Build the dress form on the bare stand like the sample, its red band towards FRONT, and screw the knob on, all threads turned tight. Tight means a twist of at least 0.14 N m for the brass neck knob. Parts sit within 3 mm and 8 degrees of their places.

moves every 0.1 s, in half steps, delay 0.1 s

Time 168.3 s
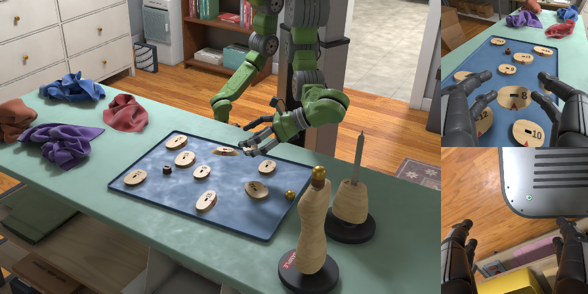C532 R498795711500600500551500414126t518426647i518574647m482574647r482426647e542681747 L518680553415550513515500599071t518544647i518457647m482464646r482536646e568670619

L540426458500470500500
L542428459500470500500
L543428460500468500500
Re500498500 L545428461499466502500e515494484
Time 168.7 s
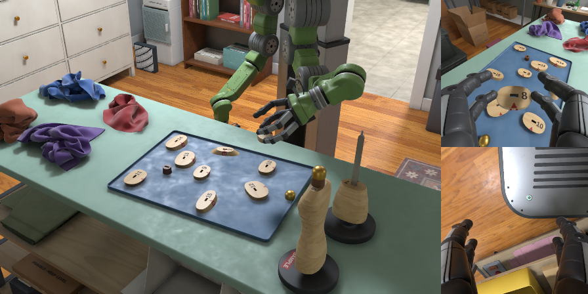C532 R498795711500600500551500414126t518426647i518574647m482574647r482426647e542681747 L527664543414550493492500600071t518544647i518457647m482464646r482536646e571665617

L548428461499466502500e513496483
L549432462500466500500e515486484
Re500498500 L552436462498464499500e516488479
L553440460498464499500
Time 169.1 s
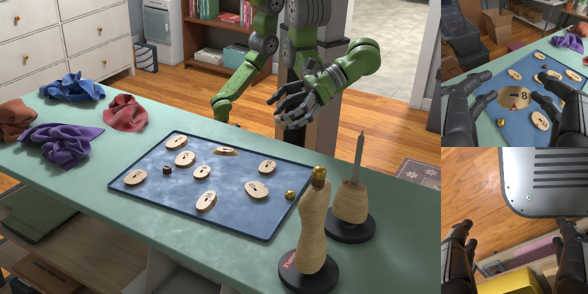C532 R498795711500600500551500414126t518426647i518574647m482574647r482426647e542680747 L538648533418550471467500594071t518544647i518457647m482464646r482536646e574662613

L558446454500466500500
L561450451500466500500
L562458446500468500500
L562464442497470500500
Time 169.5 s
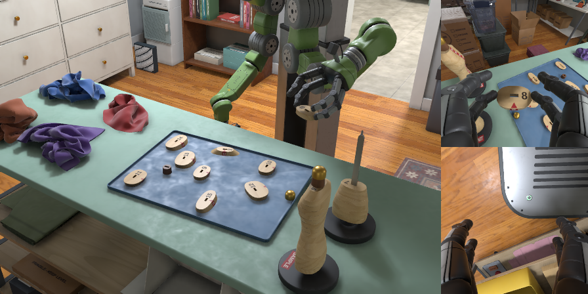C532 R498795711500600500551500414126t518426647i518574647m482574647r482426647e542680747 L552637522428550452444499583071t518544647i518457647m482464646r482536646e578657608

L563472438497472500500
L564476436498472499500
L564482436498474499500
L563486435498476499500
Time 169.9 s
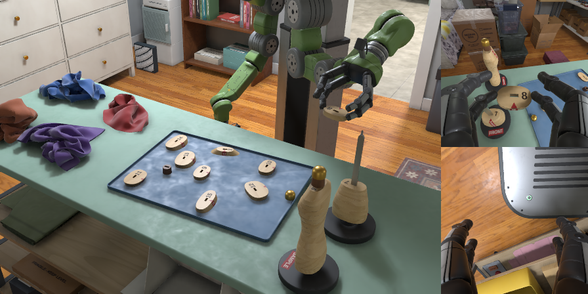C532 R498795711500600500551500414126t518426647i518574647m482574647r482426647e542680747 L566631508439550438428499570071t518544647i518457647m482464646r482536646e583652600

L552494446498480499500
L538502461498484499500
L521512479
L509514492498496499500
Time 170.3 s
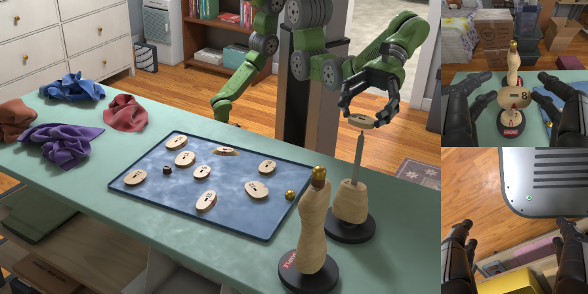C532 R498795711500600500551500414126t518426647i518574647m482574647r482426647e542680747 L577630496448550431420500560071t518544647i518457647m482464646r482536646e587648594

L501510498
hold
hold
hold
L498500503500498500500
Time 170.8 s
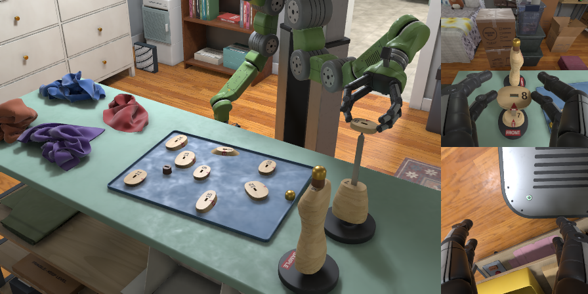C532 R498795711500600500551500414126t518426647i518574647m482574647r482426647e542680747 L578632496449550430419500559071t518544647i518457647m482464646r482536646e587650594

L496502502
L496502502
L498504503
L499504502
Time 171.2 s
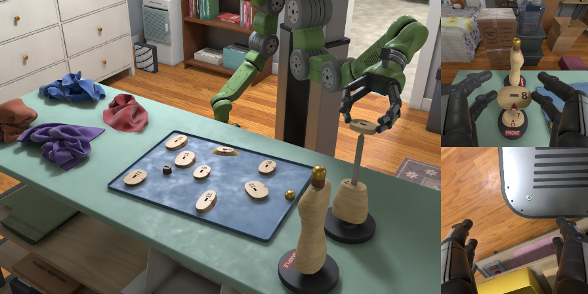C532 R498795711500600500551500414126t518426647i518574647m482574647r482426647e542680747 L577633496449550430419500558071t518544647i518457647m482464646r482536646e586650595

L499504502
hold
L500502503
hold
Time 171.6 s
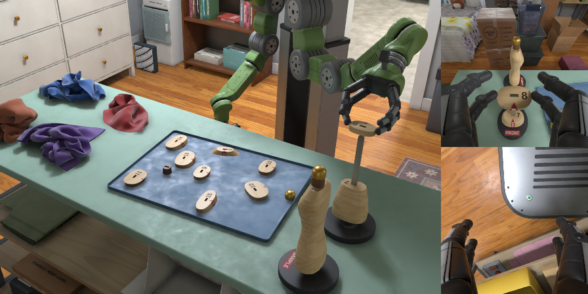C532 R498795711500600500551500414126t518426647i518574647m482574647r482426647e542680747 L577634496449550430419500558071t518544647i518457647m482464646r482536646e586651595

hold
hold
L499502502
L499508502
L499512502
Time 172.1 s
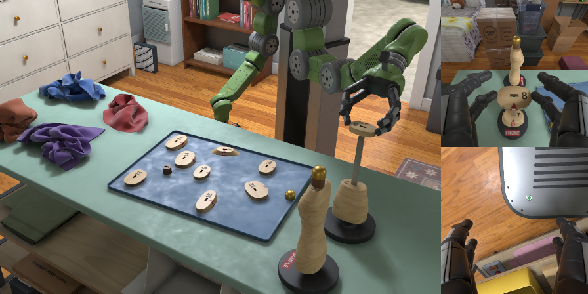C532 R498795711500600500551500414126t518426647i518574647m482574647r482426647e542680747 L577635496449550430419500558071t518544647i518457647m482464646r482536646e586651595

L499514502
L499514502
L500516503
L500524503
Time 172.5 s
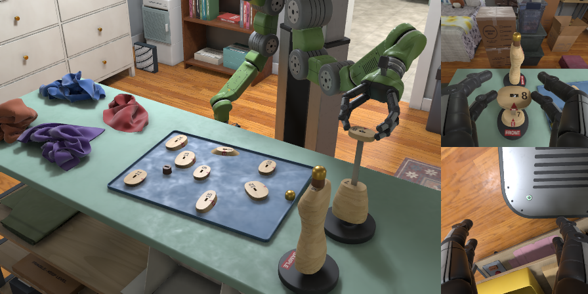C532 R498795711500600500551500414126t518426647i518574647m482574647r482426647e542680747 L577638496449550430419500558071t518544647i518457647m482464646r482536646e586653596

L499534502
L499550502
L499566502
L499584502
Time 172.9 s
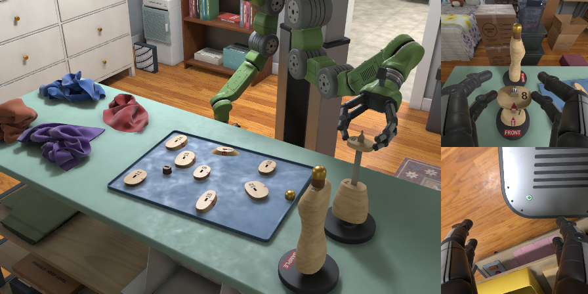C532 R498795711500600500551500414126t518426647i518574647m482574647r482426647e542680747 L577646496449550430419500559071t518544647i518457647m482464646r482536646e585658599

L498592503
L500582503
L500562503
L499538502
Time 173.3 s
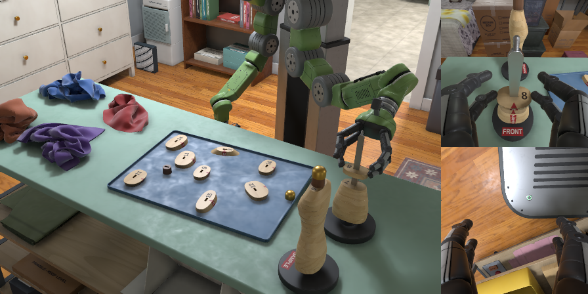C532 R498795711500600500551500414126t518426647i518574647m482574647r482426647e542680747 L577665496449550430419500559071t518544647i518457647m482464646r482536646e583667604

L499520502
L499510502
L499504502
L499500502
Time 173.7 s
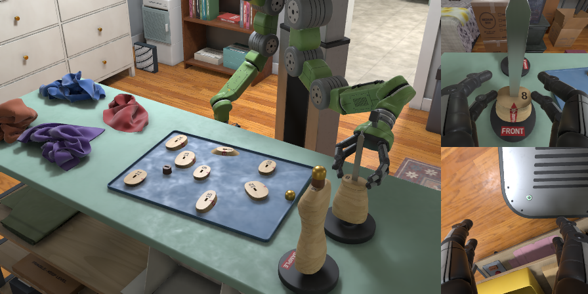C532 R498795711500600500551500414126t518426647i518574647m482574647r482426647e542680747 L577671496449550430419500559071t518544647i518457647m482464646r482536646e582669605

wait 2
Lm500505500r500495500
Lm500501500r500499500
Lt500501500i500499500m500499500r500501500
Lt500502500i500498500m500498500r500502500
Lt500503500i500497500m500498500r500502500
Lt500504500i500496500m500497500r500503500
Lt500501500i500498500m500496500r500504500
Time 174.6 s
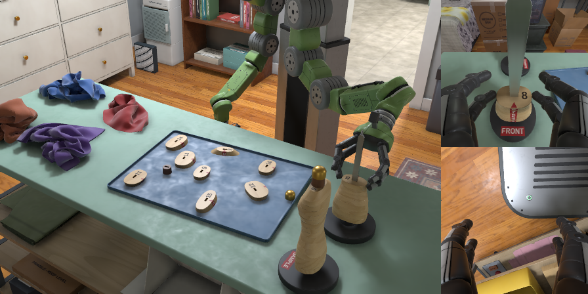C532 R498795711500600500551500414126t518426647i518574647m482574647r482426647e542680747 L577671496449550430419500559075t518546647i518455647m482461646r482539646e582669605

Lt500499500i500499500m500494500r500507500
Li500501500m500495500
hold
L500498503m500498500
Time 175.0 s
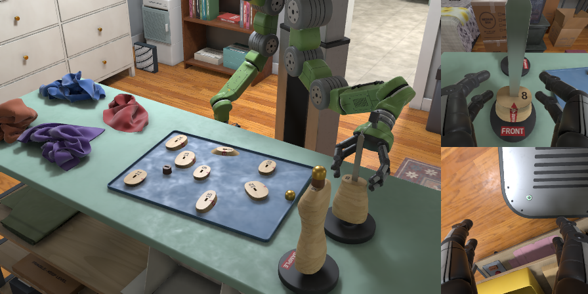C532 R498795711500600500551500414126t518426647i518574647m482574647r482426647e542680747 L577671496449550430419500559077t518546647i518454647m482456647r482545646e582669605

L502496507
L507494513
L514490524
L519482540500502500500
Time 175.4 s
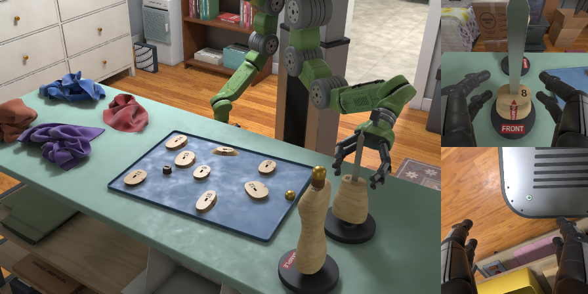C532 R498795711500600500551500414126t518426647i518574647m482574647r482426647e542680747 L578671497449550430419500559076t518546647i518454647m482454647r482546646e582669606

L520472563500504500500
L498474574500508500500
L458488571500514500500
L426500559502520501500
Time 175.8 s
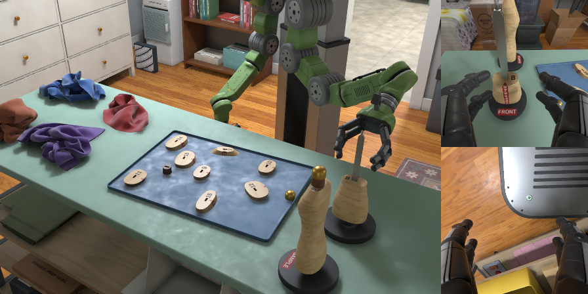C532 R498795711500600500551500414126t518426647i518574647m482574647r482426647e542680747 L580666511447550431421501561076t518546647i518454647m482454647r482546646e582670613

L414504550502526501500
L411508543500530500500
L409510539500532500500
L409512536502534501500
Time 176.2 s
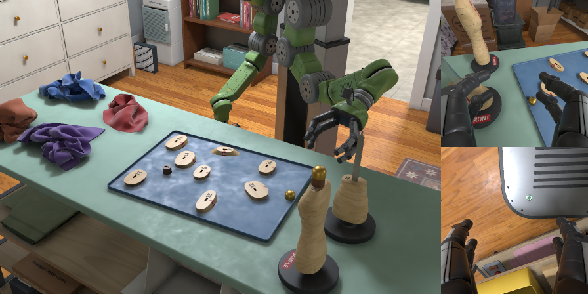C532 R498795711500600500551500414126t518426647i518574647m482574647r482426647e542680747 L561667522435550442434501575076t518546647i518454647m482454647r482546646e576672620

L409514533502536501500
L407518532500538500500
L407520532500540500500
L409522533502540501500
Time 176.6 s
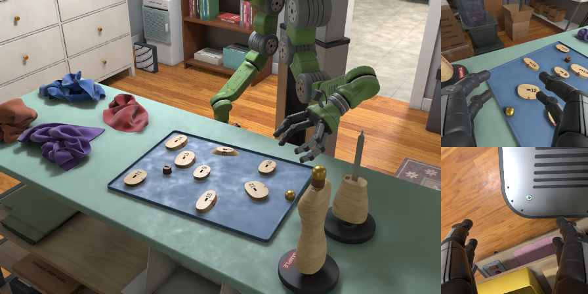C532 R498795711500600500551500414126t518426647i518574647m482574647r482426647e542680747 L541671529423550461456501590076t518546647i518454647m482454647r482546646e573672621

L412522533502538501500
L412524533500538500500
L412528533500538500500
L414528532499538502500
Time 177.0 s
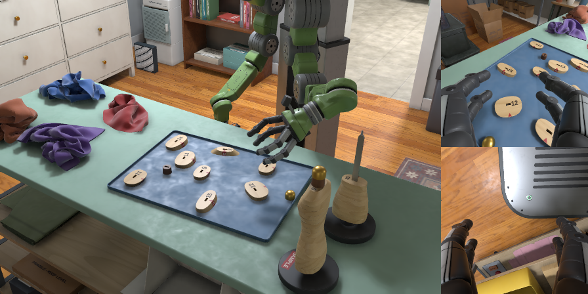C532 R498795711500600500551500414126t518426647i518574647m482574647r482426647e542680747 L521676537415550485483500599076t518546647i518454647m482454647r482546646e569672618

L416530534499538502500
L415530535502538501500
L416530537500538500500
L419532536500536500500
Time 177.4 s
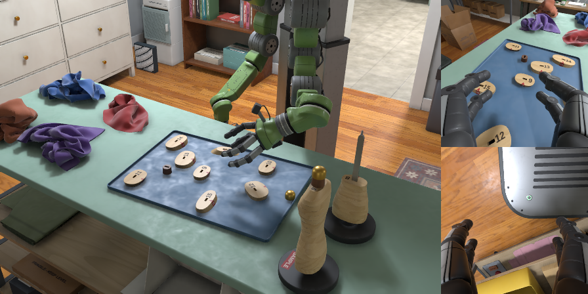C532 R498795711500600500551500414126t518426647i518574647m482574647r482426647e542680747 L502683545414550510512500599076t518546647i518454647m482454647r482546646e565672613

L419534536500536500500
L429530533500530500500
L445528528500524500500
L467524520500516500500
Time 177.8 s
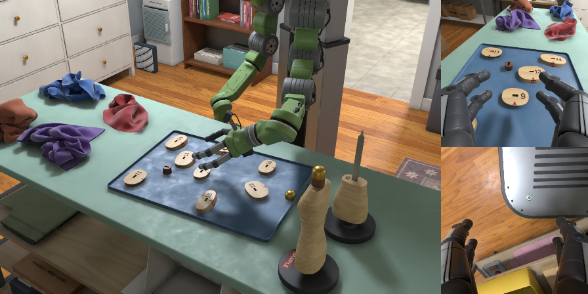C532 R497795711500600500551500414126t518426647i518574647m482574647r482426647e542680747 L486690553419550532536500593076t518546647i518454647m482454647r482546646e558671607

L484520511
L496514505
hold
hold
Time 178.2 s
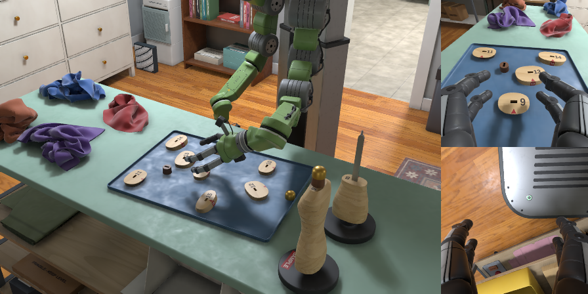C532 R497795711500600500551500414126t518426647i518574647m482574647r482426647e542680747 L483694555421550536541499591076t518546647i518454647m482454647r482546646e555672605

hold
L500512500
L500526500
L500528503
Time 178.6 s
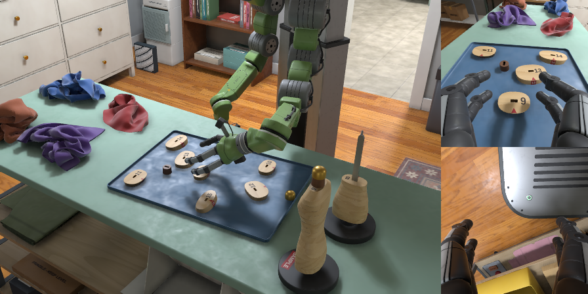C532 R497795711500600500551500414126t518426647i518574647m482574647r482426647e542680747 L483697555421550536541499591076t518546647i518454647m482454647r482546646e555672605

L500526503
L502520501
L502514501
L500510503
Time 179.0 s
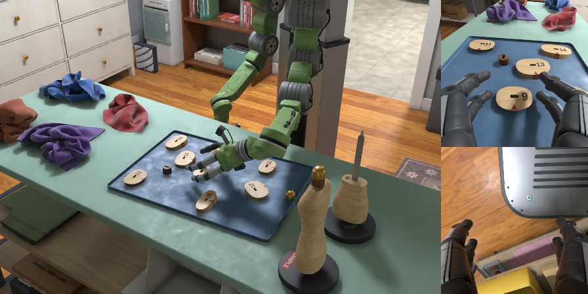C532 R497795711500600500551500414126t518426647i518574647m482574647r482426647e542680747 L483702555421550536541500591076t518546647i518454647m482454647r482546646e556674606

L499504502
hold
L502498501
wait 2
Lm500509500r500491500
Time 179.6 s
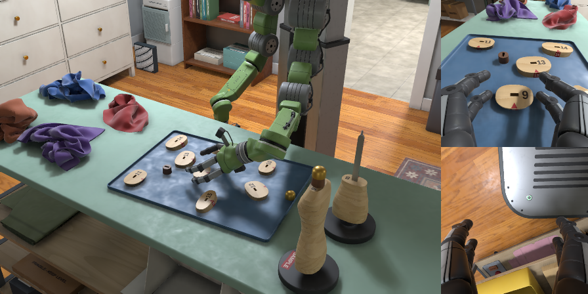C532 R497795711500600500551500414126t518426647i518574647m482574647r482426647e542680747 L483703555421550535541500591076t518546647i518454647m482454647r482546646e556674606

Lm500508501r500493501
Lm500511499r500489499
Lm500511499r500489499
hold
Lm500511499r500489499
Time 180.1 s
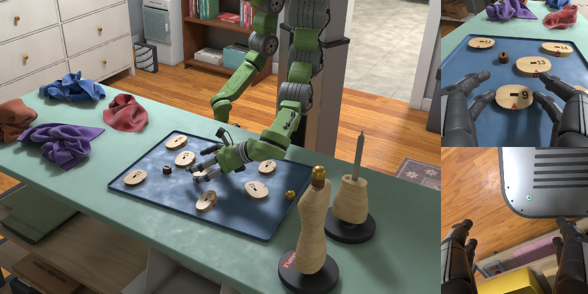C532 R497795711500600500551500414126t518426647i518574647m482574647r482426647e542680747 L483703555421550535541500591076t518546647i518454647m482462647r482539646e556674606

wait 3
L502480501
L503456500
L519436492498494499500
L537422481500486500500
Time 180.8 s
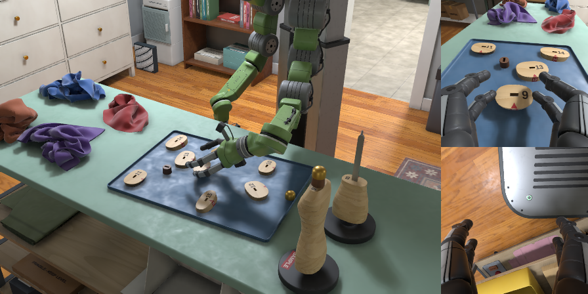C532 R497795711500600500551500414126t518426647i518574647m482574647r482426647e542680747 L483697554421550535540500592076t518546647i518454647m482462647r482539646e556673606

L550418475500480500500
L553422470500478500500
L557428468500478500500
L558428467500478500500
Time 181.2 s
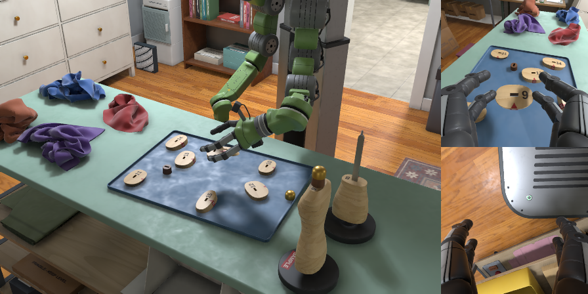C532 R498795711500600500551500414126t518426647i518574647m482574647r482426647e542680747 L494680548416551522525500597076t518546647i518454647m482462647r482539646e560668607

L558430467500476500500
L558430467500476500500
L561430466499476502500
L562434465499474502500
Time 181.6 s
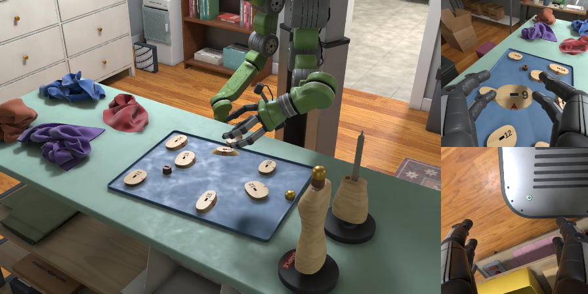C532 R498795711500600500551500414126t518426647i518574647m482574647r482426647e542680747 L507664539414550506507500600076t518546647i518454647m482462647r482539646e565663607

L564436463500474500500
L565436464500474500500
L566440463500472500500e521480489
L568444461500470500500e523482487
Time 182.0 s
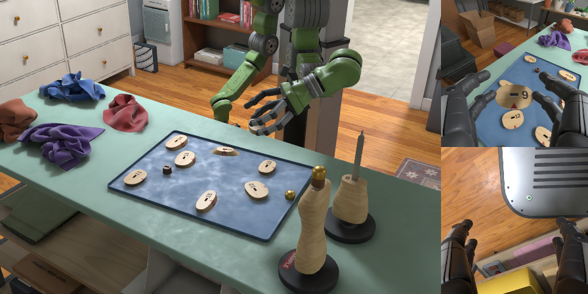C532 R498795711500600500551500414126t518426647i518574647m482574647r482426647e542680747 L522651530414550488487500599076t518546647i518454647m482462647r482539646e570657605

L569446460500470500500e524482486
Re500498500 L571448461500470500500e526490477
L572452459500470500500e526490480
L573454458498468499500e525482484
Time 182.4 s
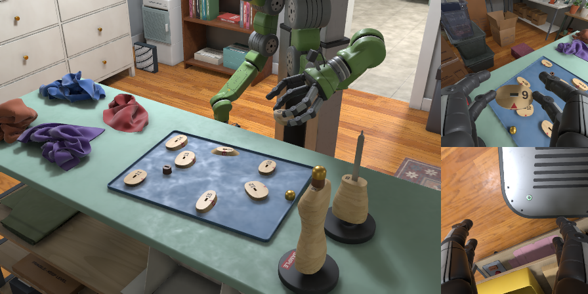C532 R498795711500600500551500414126t518426647i518574647m482574647r482426647e542680747 L537639521419550470465499594076t518546647i518454647m482462647r482539646e575654601

L576460457498466499500e524482488
L576466457498466499500e524484488
L577472456500466500500e524486488
L578478454500466500500e523490487
